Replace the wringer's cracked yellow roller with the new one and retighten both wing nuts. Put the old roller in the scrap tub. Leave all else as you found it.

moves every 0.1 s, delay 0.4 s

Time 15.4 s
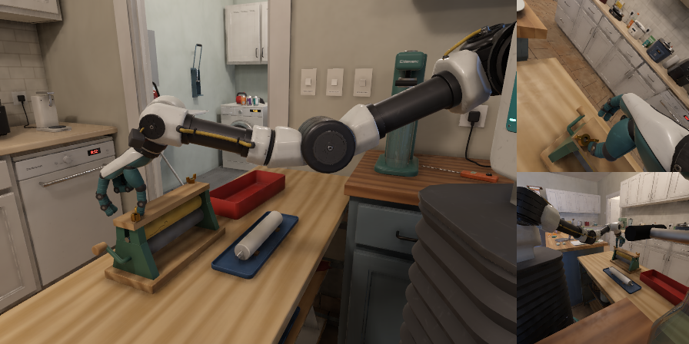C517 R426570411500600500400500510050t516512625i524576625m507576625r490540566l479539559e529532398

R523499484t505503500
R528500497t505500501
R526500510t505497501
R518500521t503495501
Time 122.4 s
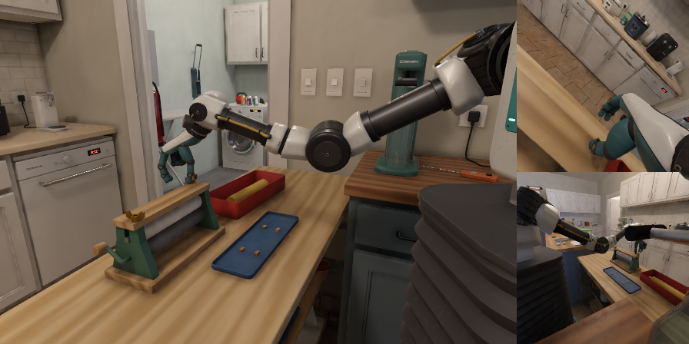C517 R444570464500600500404500527046t517515625i524576625m506576625r490540566l479538559e539540428

R498498506t497511499
R498498507t496513498
R499498508t495514498
R500498508t494515498
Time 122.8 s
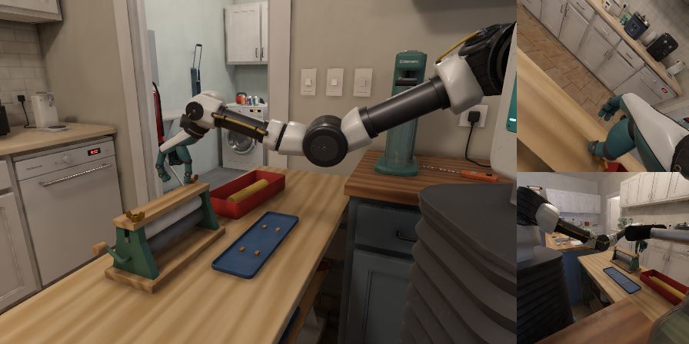C517 R442570465500600499404500527049t518513625i524576625m506576625r490540566l479538559e537537428

R501498509t492517498
R502498510t491518497
R500499499500500500500t489519497
R500499498t487519496
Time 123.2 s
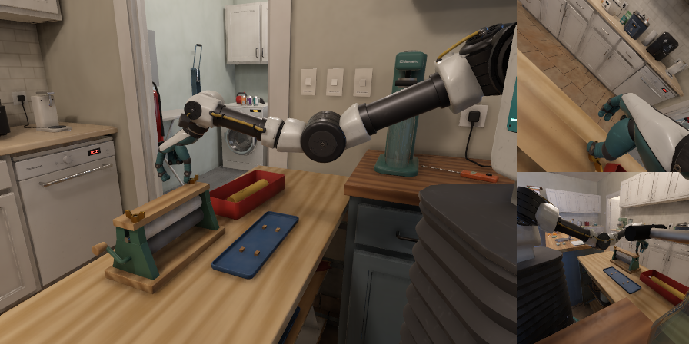C517 R441570466500600499404501527050t520512625i524576625m506576625r490540566l479538559e536535429

Rt487519496
Rt490519496
Rt489519496
Rt489520496
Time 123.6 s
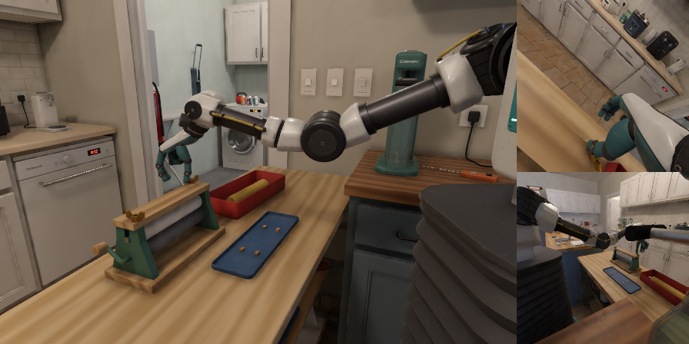C517 R441571466501600498404501528048t518514625i524576625m506576625r490540566l479538559e536535429

R500497503t488511497i500508500m500508500
R503494496t487497500i500520500m500520500
R505488489t487487501i500525500m500528500
R508475483t489482499
R512465477t492476495i500508499
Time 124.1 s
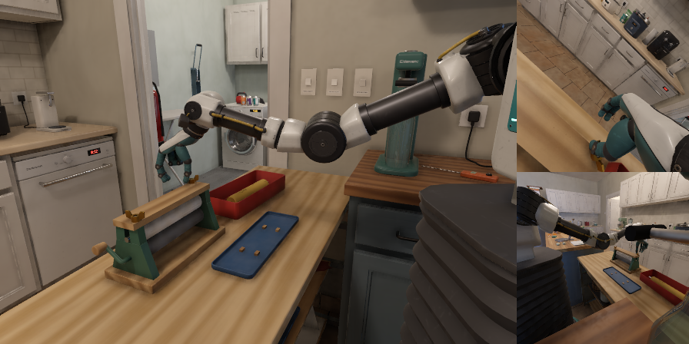C517 R442571465501600498404501528047t516515624i524576625m506576625r490540566l479538559e536535429

R517465464t506484497i500503499
R520472454t511490499
R520478449t510496500
R519480452
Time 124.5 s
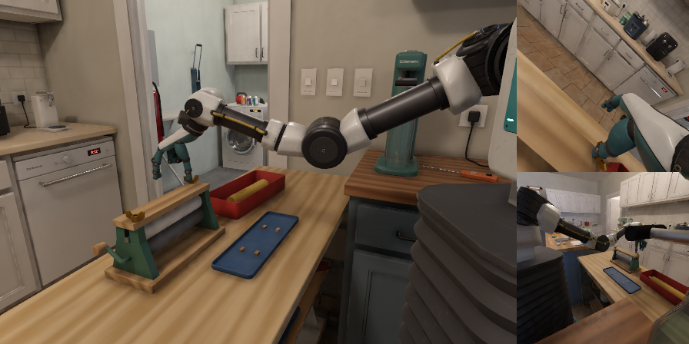C517 R442567462500600499404501528085t504504626i524603625m506604625r490540566l479538559e537538427

R517482459t502500500
R514485467
R511489476
R508492483
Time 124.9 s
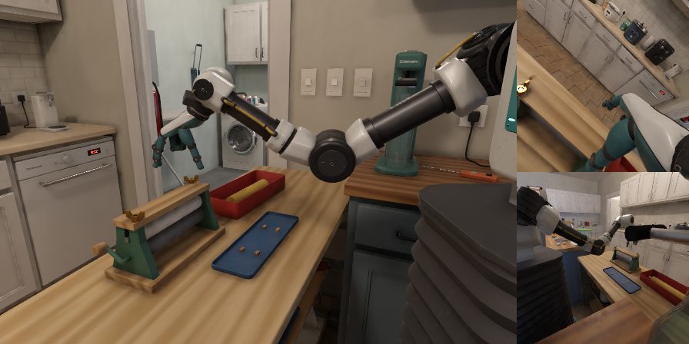C517 R449555446500600499404500527096t513488623i524605625m506606625r490540566l479538559e539545420

R504495491
R502497496
hold
hold
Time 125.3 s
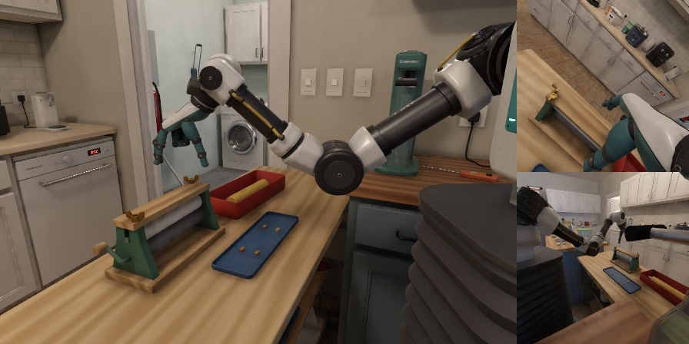C517 R454550432500600499404500527096t515488623i524605625m506606625r490540566l479538559e540548411

hold
hold
R501498498
R500498498
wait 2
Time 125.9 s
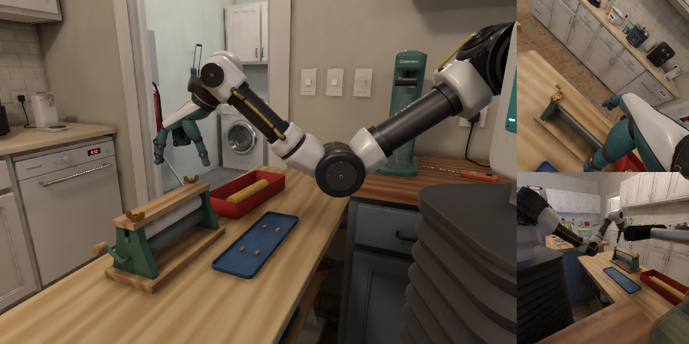C517 R455549430500600499404501527096t515488623i524605625m506606625r490540566l479538559e540548409

hold
hold
hold
hold
hold
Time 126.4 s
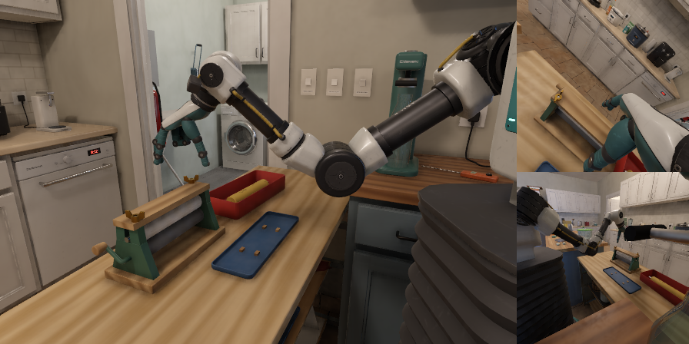C517 R455549430501600499404501527096t515488623i524605625m506606625r490540566l479538559e539548409

hold
hold
hold
hold
